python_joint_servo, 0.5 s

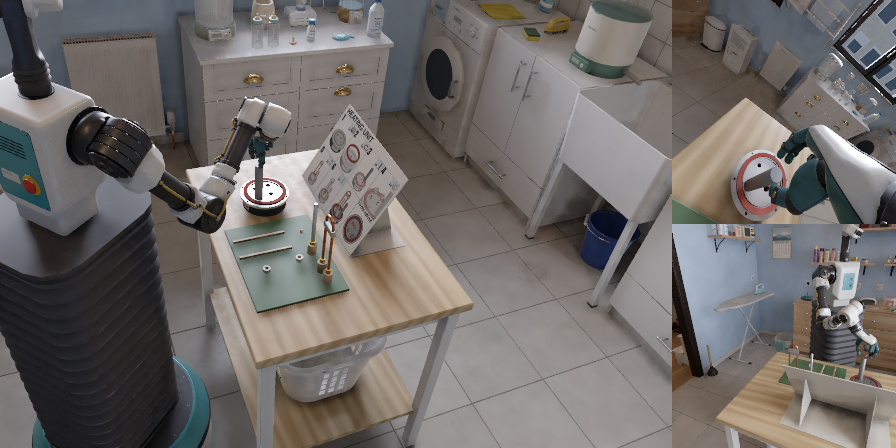R joints 29 8 100 36 -100 -35, 525 -193 196, 0 1 -100, 66 76 0, 37, tips 15 21 124, 24 72 125, 7 73 125, -10 40 66, -21 39 59. Torso joints 428. Base. Camera -731 -965 1233, 70 28 -65, 44 -89 9
arm.servo_j([0.499, 0.146, 1.754, 0.633, -1.750, -0.619])
arm.gripper.move(0.037)
arm.move_thumb(0.015, 0.021, 0.124)
arm.move_index(0.024, 0.072, 0.125)
arm.move_middle(0.007, 0.073, 0.125)
arm.move_ring(-0.010, 0.040, 0.066)
arm.move_little(-0.021, 0.039, 0.059)
torso.move(0.428)
base.move(0.000, 0.000, 0.000)

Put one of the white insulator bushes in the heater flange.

arm.servo_j([0.504, 0.149, 1.760, 0.638, -1.761, -0.612])
arm.gripper.move(0.050)
arm.move_thumb(0.015, 0.001, 0.126)
arm.move_index(0.019, 0.093, 0.127)
arm.move_middle(0.005, 0.048, 0.101)
arm.move_ring(-0.010, 0.040, 0.065)
arm.move_little(-0.021, 0.040, 0.059)
